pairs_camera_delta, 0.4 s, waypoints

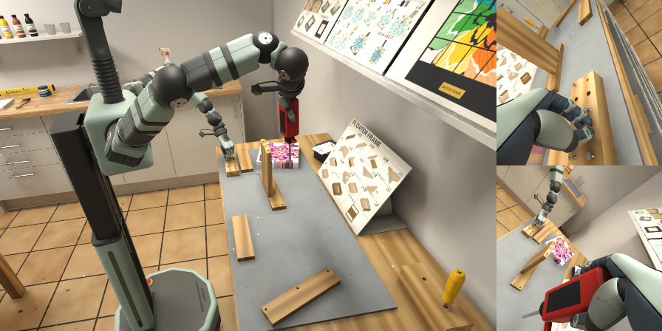R 102 -134 855, 9 81 58, 3 -58 81, 31, tips -7 17 101, 20 56 104, 5 64 105, -13 61 101. L -103 -36 1522, 6 85 52, -62 -38 68, 1, tips 13 -33 104, 19 -46 105, 6 -46 104, -8 -35 49. Base. Camera 816, -7 -85 -53

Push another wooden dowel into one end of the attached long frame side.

R: position x=+0 y=-1 z=-1 rotation rx=+0.0 ry=+0.0 rz=-0.1 grip=-15 thumb thumb_x=+23 thumb_y=+48 thumb_z=-23 index index_x=-3 index_y=-25 index_z=-12 middle middle_x=-1 middle_y=-22 middle_z=-9 ring ring_x=+2 ring_y=-9 ring_z=-3 | L: position x=-1 y=-13 z=-9 grip=-1 thumb thumb_x=+1 thumb_y=-5 thumb_z=-1 index index_x=-1 index_y=+2 index_z=-1 middle middle_x=+0 middle_y=+2 middle_z=-1 ring ring_x=+0 ring_y=-1 ring_z=-1 | base forward=+0 left=+0 turn_left=+0.0
